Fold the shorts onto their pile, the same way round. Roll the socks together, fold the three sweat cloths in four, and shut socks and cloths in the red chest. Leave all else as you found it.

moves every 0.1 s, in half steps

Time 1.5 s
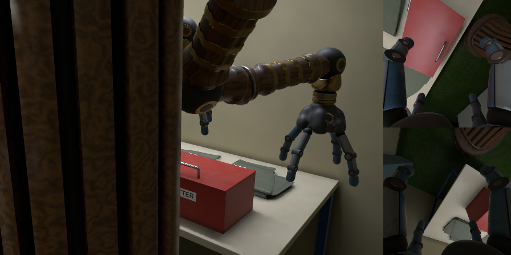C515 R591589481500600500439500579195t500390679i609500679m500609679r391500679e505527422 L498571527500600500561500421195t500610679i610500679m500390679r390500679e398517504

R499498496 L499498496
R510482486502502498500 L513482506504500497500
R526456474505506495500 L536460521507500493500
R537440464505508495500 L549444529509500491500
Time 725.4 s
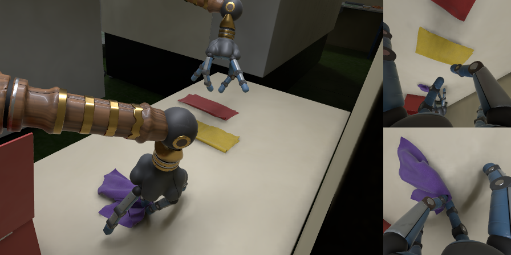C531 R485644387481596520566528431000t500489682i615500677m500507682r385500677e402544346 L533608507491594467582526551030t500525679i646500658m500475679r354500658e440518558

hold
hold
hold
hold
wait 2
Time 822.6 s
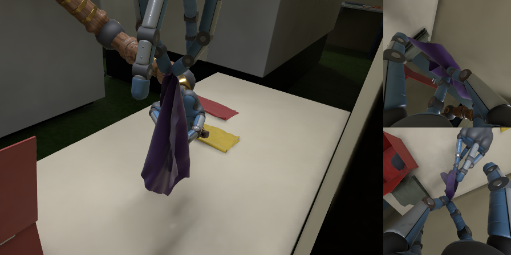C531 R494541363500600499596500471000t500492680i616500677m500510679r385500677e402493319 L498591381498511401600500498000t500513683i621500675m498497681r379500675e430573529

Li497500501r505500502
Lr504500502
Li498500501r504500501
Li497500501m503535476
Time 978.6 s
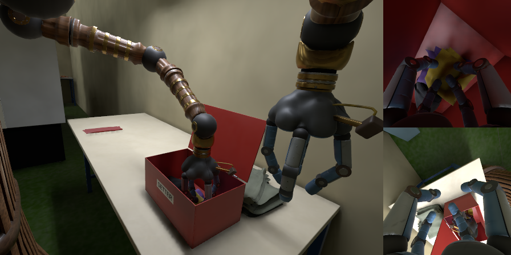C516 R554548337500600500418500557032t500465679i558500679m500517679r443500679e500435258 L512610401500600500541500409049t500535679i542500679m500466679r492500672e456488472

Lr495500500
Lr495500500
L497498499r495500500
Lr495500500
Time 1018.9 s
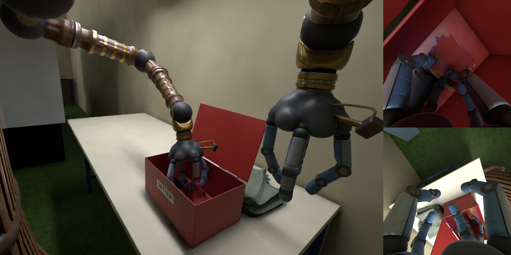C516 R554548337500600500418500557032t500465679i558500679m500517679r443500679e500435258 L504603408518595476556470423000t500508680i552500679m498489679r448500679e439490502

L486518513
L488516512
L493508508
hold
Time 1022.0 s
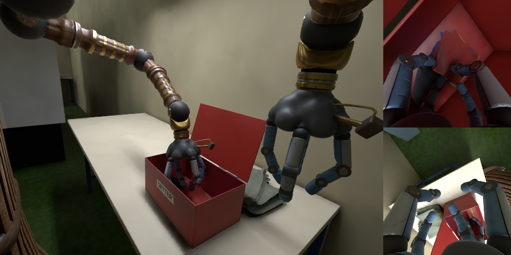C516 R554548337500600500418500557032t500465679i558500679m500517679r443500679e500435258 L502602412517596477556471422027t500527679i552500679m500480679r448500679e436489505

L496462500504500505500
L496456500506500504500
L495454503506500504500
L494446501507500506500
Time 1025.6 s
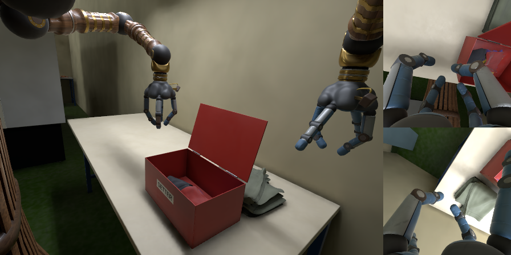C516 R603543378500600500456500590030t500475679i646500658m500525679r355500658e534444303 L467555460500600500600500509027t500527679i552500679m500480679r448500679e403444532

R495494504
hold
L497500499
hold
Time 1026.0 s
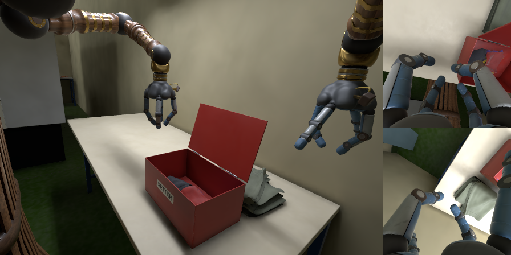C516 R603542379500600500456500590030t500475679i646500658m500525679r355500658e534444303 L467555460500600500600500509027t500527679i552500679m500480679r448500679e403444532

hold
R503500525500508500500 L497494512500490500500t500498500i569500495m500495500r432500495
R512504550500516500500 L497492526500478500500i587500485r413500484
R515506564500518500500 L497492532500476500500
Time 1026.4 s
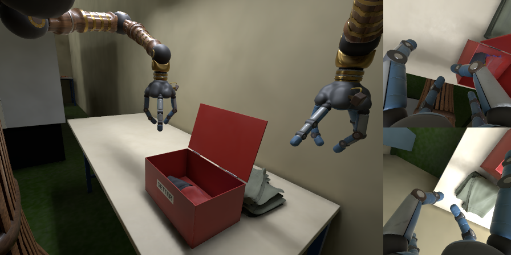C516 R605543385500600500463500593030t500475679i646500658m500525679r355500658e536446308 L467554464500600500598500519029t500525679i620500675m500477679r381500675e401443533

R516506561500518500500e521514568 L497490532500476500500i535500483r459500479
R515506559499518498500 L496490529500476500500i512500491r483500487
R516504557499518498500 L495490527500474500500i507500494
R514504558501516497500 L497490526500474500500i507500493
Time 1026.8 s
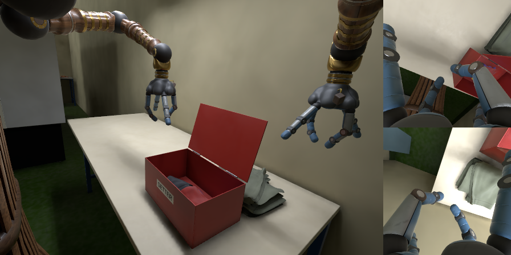C516 R609545399499600500477500597030t500475679i646500658m500525679r355500658e540449322 L467552470500600500592500538030t500525679i642500661m500476679r358500661e396442535

R512504554501516497500 L498490528500478500500r495500496
R497502541e509512547 L503492521500484500500r495500496
R482498528e504500527 L509496514500490500500
R476494520e503500516 L509496509502494499500i501500500
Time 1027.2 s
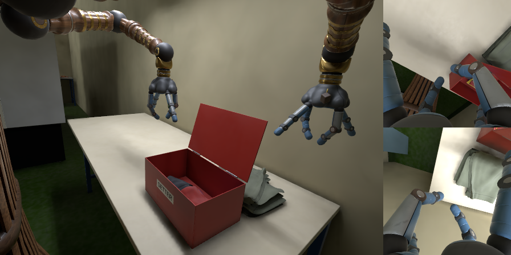C516 R608546407500600500482500598030t500475679i646500658m500525679r355500658e542450329 L468551474499600500588501548030t500525679i645500657m500476679r355500658e394441536

R474496519e502502514 L508496507502494499500
R474496521e501500517 L511494508500494500500
R475496523 L511496510499494498500
R475496523 L510496511499494498500
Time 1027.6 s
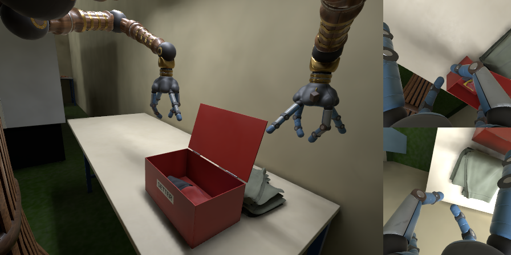C516 R603546412500600500482500598030t500475679i646500658m500525679r355500658e541449330 L471550476500600500585500552030t500525679i646500658m500476679r354500658e394441536

R477496522500502500500 L509496509500494500500
R476496520 L509496509500494500500
R474496521 L511496508500492500500
R475496523e502498523 L511494508502492499500
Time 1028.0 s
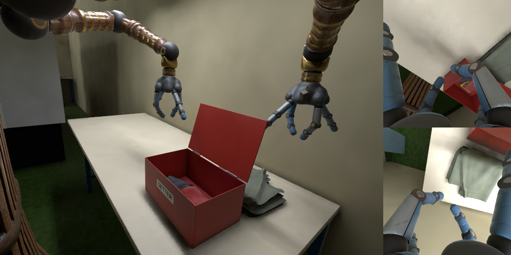C516 R599546417500600500483500599030t500475679i646500658m500525679r355500658e542448332 L474550478500600500582500557030t500525679i646500658m500476679r354500658e395441536

R477496522 L509496509502494499500
R484496512 L503498507
hold
hold
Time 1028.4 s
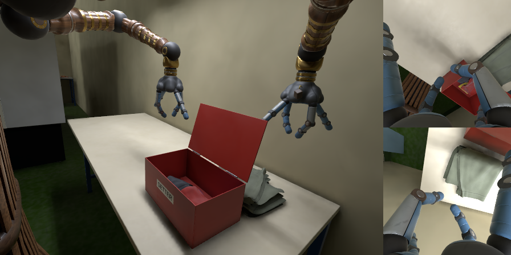C516 R597545419500600500483500599030t500475679i646500658m500525679r355500658e542447333 L475549480500600500581500559030t500525679i646500658m500476679r354500658e395441535

hold
hold
hold
R489496496
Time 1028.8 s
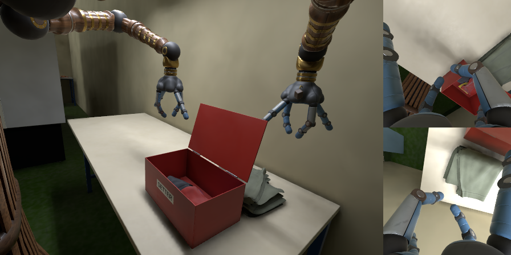C516 R596545419500600500483500599030t500475679i646500658m500525679r355500658e541447333 L475549479500600500581500558030t500525679i646500658m500476679r354500658e395441535

R482492491
R478490486
R478490486
R479490488
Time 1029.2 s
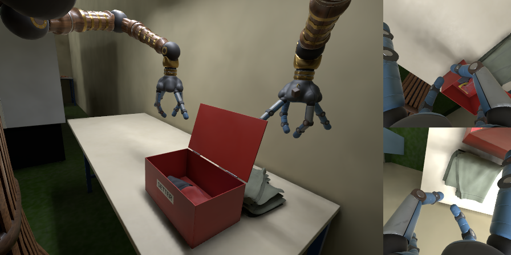C516 R592544416501600500483500599030t500475679i646500658m500525679r355500658e541445329 L475549479500600500581500558030t500525679i646500658m500476679r354500658e395441535

R480490490
R480490490
R479492488e497492495
R478492486
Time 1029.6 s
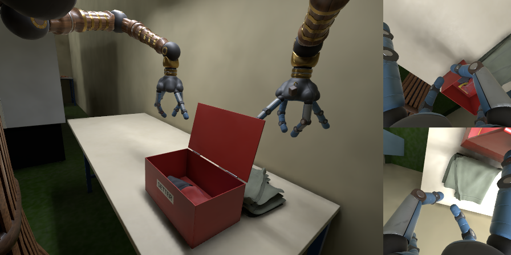C516 R589543413501600500483500599030t500475679i645500658m500525679r355500658e540442325 L475549480500600500581500558030t500525679i646500658m500476679r354500658e395441535

R478492486
R476492487i502500498
R477492484
R478494486
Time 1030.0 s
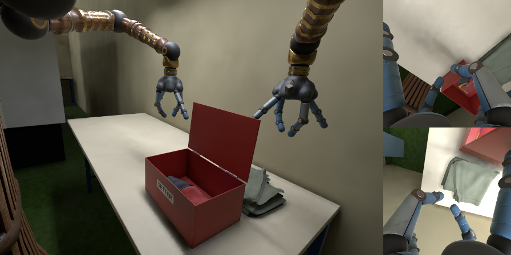C516 R584541410501600500483500599030t500475679i646500658m500525679r355500658e538440321 L475549479500600500581500558030t500525679i646500658m500476679r354500658e395441535

R476494487
R478494486e497494495 L492500497
R479496488e498494496 L488500493
R481498489e500498500 L485502492
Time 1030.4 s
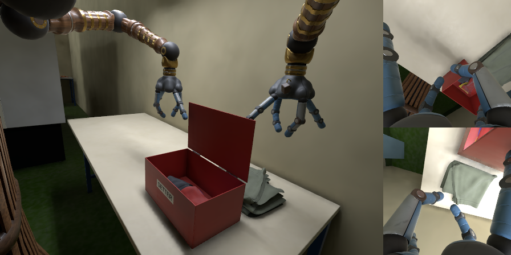C516 R580541407501600500483500599030t500475679i647500657m500525679r355500658e537438317 L474549478500600500581500558030t500525679i646500658m500476679r354500658e395441535

R481498489i500500501 L486502493
R481496489 L486502493
R480496490 L485502492
R479500488 L481506489
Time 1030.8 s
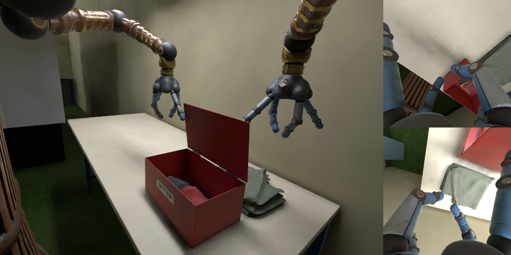C516 R577541405500600500483500599030t500475679i646500658m500525679r355500658e536437314 L471550477500600500581500558030t500525679i646500658m500476679r354500658e395440536

R478502486 L481508487
R478500486 L481508487r499500499
R478500486 L479508488
R478502486 L479508488
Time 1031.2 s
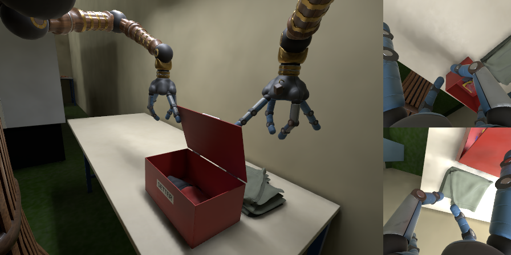C516 R573542402500600500483500599030t500475679i645500658m500525679r355500658e535436310 L467553474500600500581500558030t500525679i646500658m500476679r353499657e394441536

R478502486e497496495 L481506489r500501500
R485500492 L488502493
hold
hold
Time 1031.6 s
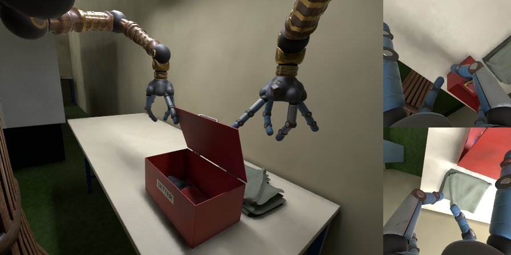C516 R570542400500600500483500599030t500475679i645500658m500525679r355500658e534435308 L465553472500600501581500558030t500525679i646500658m500476679r354500658e394441536

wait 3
R497496499
L497498499
hold
Lr500501499
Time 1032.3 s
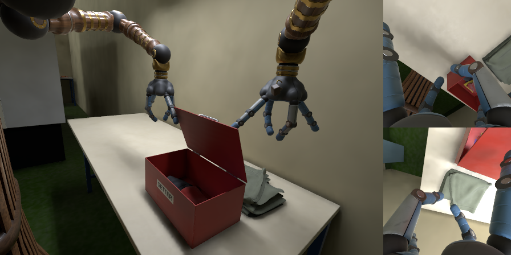C516 R571542400500600500483500599030t500475679i645500658m500525679r355500658e534435308 L465553472500600500581500558030t500525679i646500658m500476679r354500658e394441536

hold
R496500502 L497500499
R493504514501496497500 L488506493r500501500
R491508528502494495500 L477514484
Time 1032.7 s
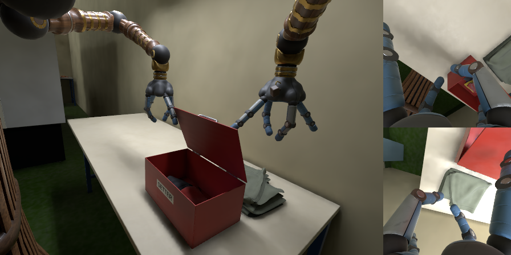C516 R570543402501600501481500598030t500475679i645500658m500525679r355500658e534435309 L464554471500600500581500558030t500525679i646500658m500476679r355500658e394442536

R488508536503494492500 L472518482r500501500
R488508536503496492500 L473518484r501500501
R488510535503496492500e510504531 L473520484
R488510532503494492500e508502532 L477522484
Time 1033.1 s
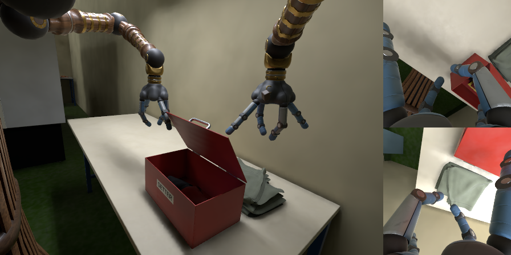C516 R569546410507600503477499597030t500475679i645500658m500525679r355500658e536436314 L459559467500600501581500558030t500525679i646500658m500476679r357500660e394444536

R489510534503494492500 L477522484r499501500
R489510534503494492500 L477522484r498501499e504514503
R489508534503494492500 L478524486r497501497e505514502
R489508534503494492500 L479526488r496501496e505518502
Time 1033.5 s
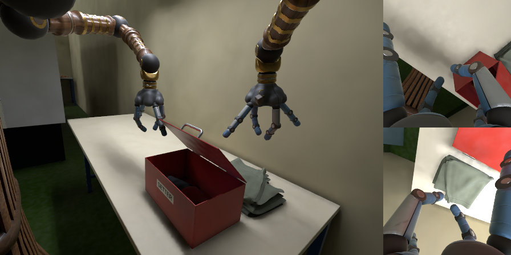C516 R567548418512599505473499596030t500475679i645500658m500525679r355500658e537437319 L454565464500600501581500558030t500525679i646500658m500476679r357500660e396447536

R489510534501494493500 L479526488
R489510534501494493500 L481526487r494501494
R489508529504496494500 L484522490r493501494
R491506524504496494500 L488516493r493501493
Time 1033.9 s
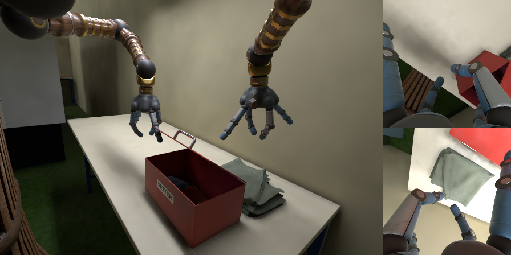C516 R566551425517598507469499595030t500475679i645500658m500525679r355500658e539438325 L451570462500600501581500558030t500525679i646500658m500476679r357500660e397451536

R492506521502496495500 L489516492
R491506522502496495500 L491516491
R492506521502496495500 L492516493r493500493
R492506521502498495500e504504527 L492516493r495500495
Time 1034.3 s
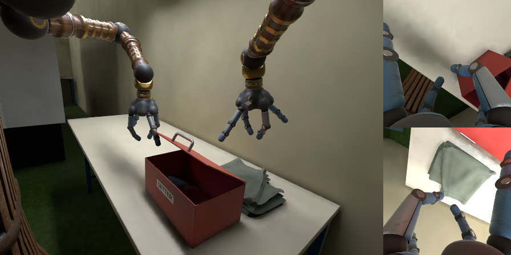C516 R565553430520598509466499594030t500475679i645500658m500525679r355500658e540440328 L449574461500600501581500558030t500525679i646500658m500476679r354500657e398455537

R492506521502498495500 L494516492
R492504521502496495500 L494514492r497501497
R494504520502496495500 L495514494
R492506521502496495500 L497514493r497501497
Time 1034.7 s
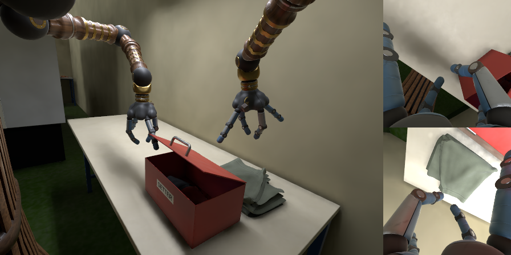C516 R564554435524597510464499593030t500475679i645500658m500525679r355500658e540440333 L447578460500600500582500558030t500525679i646500658m500476679r355500657e398458537

R492508521502496495500 L495514494
R492508521502496495500 L496516495r497501497
R492506521502496495500 L497514495
R492506521502496495500e503508530 L498512496r497501498
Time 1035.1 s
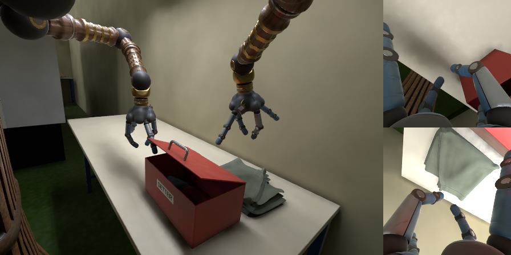C516 R563556440527595512461499592030t500475679i645500658m500525679r355500658e541442337 L447582459500600501582500558030t500525679i646500658m500476679r355500658e399461536

R492506521502496495500 L498512496
R493504523502496495500 L496512497r497501498
R493506523502496495500 L496512495r496501496
R493504519502498495500 L496512495r496501496
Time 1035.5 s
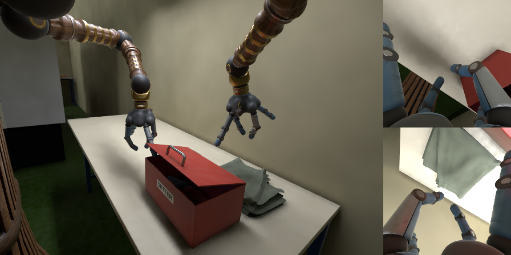C516 R562558445530594514458500591030t500475679i645500658m500525679r355500658e541443341 L446586458500600501581500558030t500525679i646500658m500476679r354500658e400464536

R494502511501498497500 Lr497501497
hold
hold
Lr498501498
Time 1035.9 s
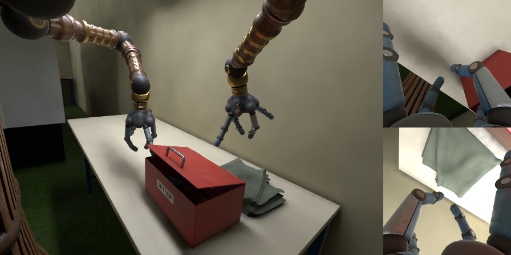C516 R561558446531594515458500591030t500475679i645500658m500525679r355500658e541444343 L446586458500600501581500558030t500525679i646500658m500476679r355500658e400465536

hold
Lr495501495
L496498502r498501497
L494498505
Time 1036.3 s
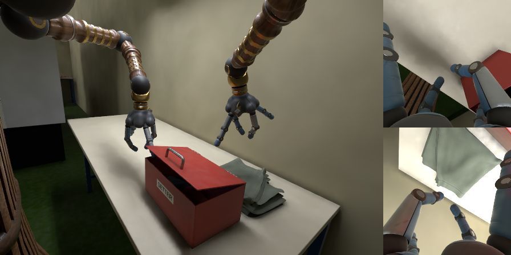C516 R561558446531594515458500591030t500475679i645500658m500525679r355500658e541444342 L446586459500600501581500558030t500525679i646500658m500476679r357501661e400465536

L493498508r498500497
L493496508r495500495
L491496509r491500492
L491498509r491500491
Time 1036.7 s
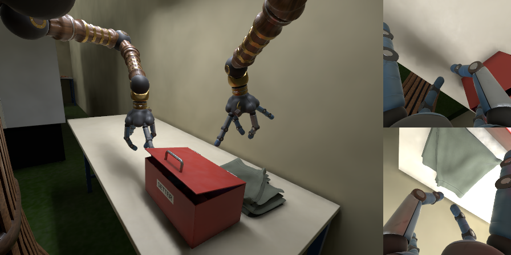C516 R562558446531594515458500591030t500475679i645500658m500525679r355500658e541444342 L445586460500600501581500558030t500525679i646500658m500476679r356501659e398464537

L491498509r491500491
L492498506r491499490
L492498506
L493498508
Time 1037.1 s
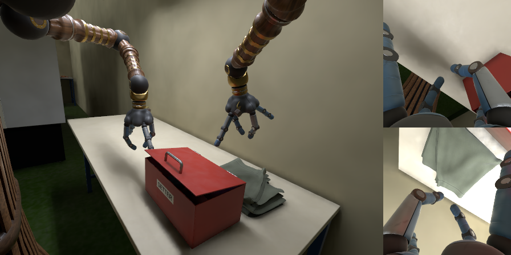C516 R561558446531594515458500591030t500475679i645500658m500525679r355500658e541444342 L443586462500600501581500558030t500525679i646500658m500476679r353500656e396464538

L493498508r493500491e491488504
L492498506r492500490e491490504
L492498506r492501490
L493496508r491501489
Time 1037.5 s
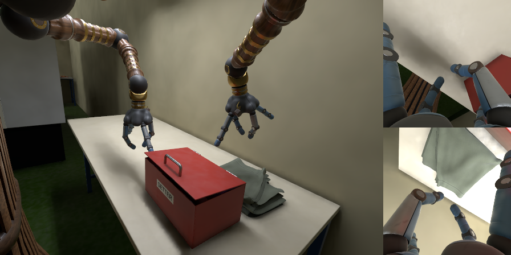C516 R561558446531594515457500591030t500475679i645500658m500525679r355500658e541444342 L442586464499600501581500558030t500525679i646500658m500476679r353500656e394462538

L493496508r490501488
L492498506r490500488
L494494510r489500487
L494488520r494500493
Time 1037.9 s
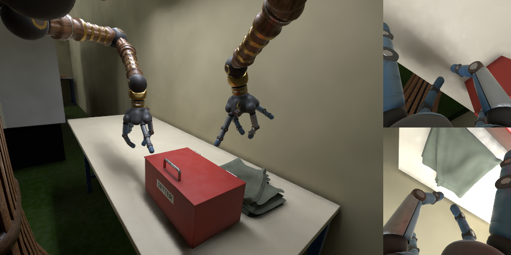C516 R561558446531594515458500591030t500475679i645500658m500525679r355500658e541444342 L441585467500600501581500558030t500525679i646500658m500476679r348500651e392461539

L493486528r502500502
L494486529r504500504
L495486531r503500503
L495484531
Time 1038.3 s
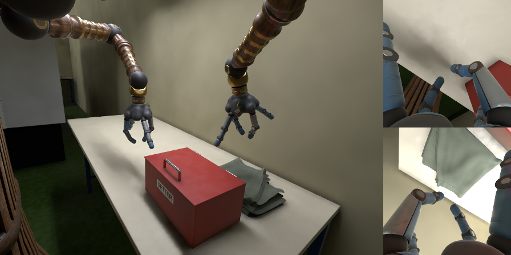C516 R561558446531594515458500591030t500475679i645500658m500525679r355500658e541444342 L440582474500600500581500558030t500525679i646500658m500476679r354500658e385456541

L495488522
Lr498500498
L498498501
Lr498500498
hold
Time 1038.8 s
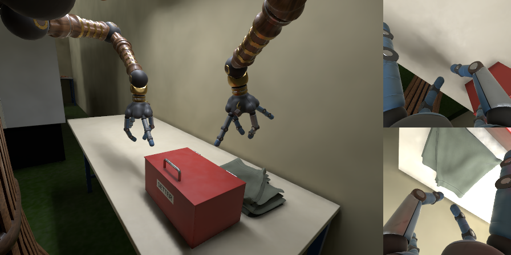C516 R561558446531594515458500591030t500475679i645500658m500525679r355500658e541444342 L440581476500600500581500558030t500525679i646500658m500476679r355500659e383454542

R497510499
R496534497e504522514
R496552497
R497554499
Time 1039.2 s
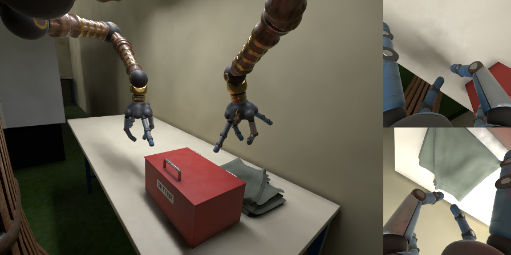C516 R561566446531594514457500590030t500475679i645500658m500525679r355500658e542448344 L440581476500600500581500558030t500525679i646500658m500476679r355500659e383454542

R496554497
R496554497
R495548498e502536519
R495538498
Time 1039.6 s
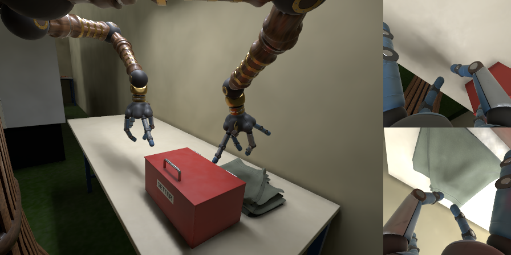C516 R561578446531594515457500590030t500475679i645500658m500525679r355500658e543456346 L440581476500600500581500558030t500525679i646500658m500476679r355500659e383454542

R495532498
R496530495
R496530495
R496532497
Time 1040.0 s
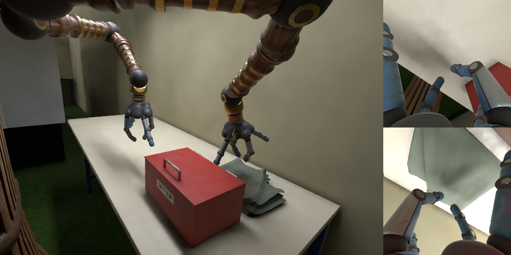C516 R560585445531594514458500591030t500475679i645500658m500525679r355500658e543462347 L440581476500600500581500558030t500525679i646500658m500476679r355500659e383454542

R495532498
R495530498e500520513
R493522494
R488508493
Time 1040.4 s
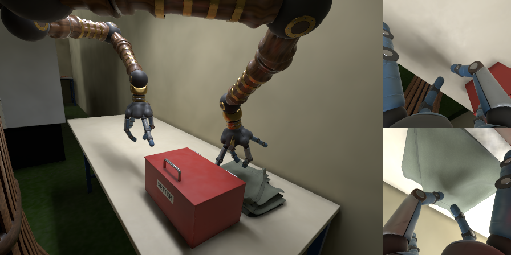C516 R559591445531594515458500591030t500475679i645500658m500525679r355500658e543466348 L440581476500600500581500558030t500525679i646500658m500476679r355500659e382454542

R484500490
R483498488
R483500488
R486500489i502500498
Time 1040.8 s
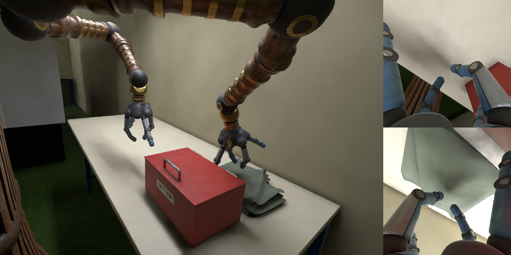C516 R557591443531594515458500591030t500475679i642501661m500525679r355500658e543466346 L440581476500600500581500558030t500525679i646500658m500476679r355500659e382454542

R483500488i506499494
R481500487i508499492
R478500486i511498489
R477502484i511498489
